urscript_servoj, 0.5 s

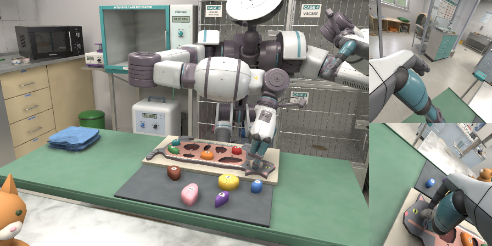R joints 127 27 -94 114 55 -103 99, 710 -12 46, -6 -14 -99, 95 -32 -1, 15, tips 21 32 154, 23 80 155, 9 55 79. L joints 96 61 -29 143 46 -103 121, 650 252 311, 61 -43 -66, -61 -79 -5, 119, tips 21 13 152, 30 -130 154, 6 -130 154. Torso joints 269. Camera 1588 -154 473, -94 -9 -33, -10 99 0
servoj([2.2198, 0.4777, -1.6382, 1.9832, 0.9621, -1.7995, 1.7312]) # right
rq_move(223) # right
set_thumb([0.021, 0.032, 0.154]) # right
set_index([0.023, 0.080, 0.155]) # right
set_middle([0.009, 0.055, 0.079]) # right
servoj([1.6737, 1.0683, -0.5058, 2.4900, 0.8018, -1.8021, 2.1123]) # left
rq_move(0) # left
set_thumb([0.021, 0.013, 0.152]) # left
set_index([0.030, -0.130, 0.154]) # left
set_middle([0.006, -0.130, 0.154]) # left
set_torso([0.269])

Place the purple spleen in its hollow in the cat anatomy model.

servoj([2.2566, 0.5058, -1.6236, 1.9830, 0.9709, -1.7568, 1.6173]) # right
rq_move(193) # right
set_thumb([0.022, 0.022, 0.154]) # right
set_index([0.022, 0.092, 0.155]) # right
set_middle([0.009, 0.054, 0.086]) # right
servoj([1.6747, 1.0669, -0.5069, 2.4900, 0.8011, -1.8035, 2.1123]) # left
